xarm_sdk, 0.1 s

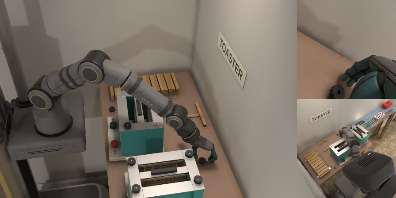R 595 -253 26, -1 0 -100, 90 -43 -1, 36, tips 13 15 105, 18 64 106, 3 64 105. Base. Camera 256 -1022 1009, 13 75 -65, 99 -17 0
arm.set_servo_cartesian([595.0, -253.4, 25.8, -179.7, 0.2, 64.3])
arm.set_gripper_position(380)
arm.move_thumb(13.1, 14.9, 104.6)
arm.move_index(18.2, 63.7, 105.5)
arm.move_middle(2.9, 63.6, 104.7)
base.move(0.0, 0.0, 0.0)

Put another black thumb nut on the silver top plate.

arm.set_servo_cartesian([594.5, -253.4, 15.5, -179.8, 0.2, 64.3])
arm.set_gripper_position(385)
arm.move_thumb(13.3, 14.3, 104.6)
arm.move_index(18.2, 64.0, 105.5)
arm.move_middle(3.0, 64.1, 104.7)
base.move(-0.1, 0.0, 0.0)
